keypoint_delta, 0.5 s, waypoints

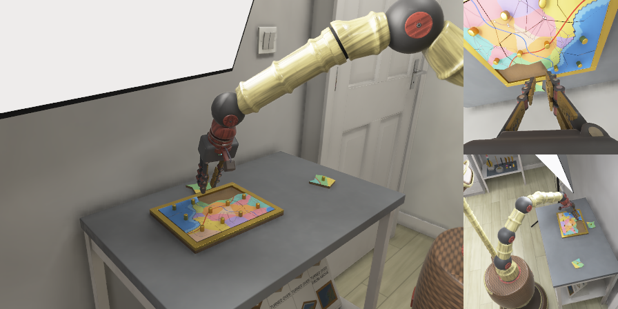R -63 447 953, -21 88 43, -90 -1 -43, 24. Base. Camera 529, 0 35 94, 100 -1 0

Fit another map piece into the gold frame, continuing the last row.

R475511558570477520570479568 B499500500
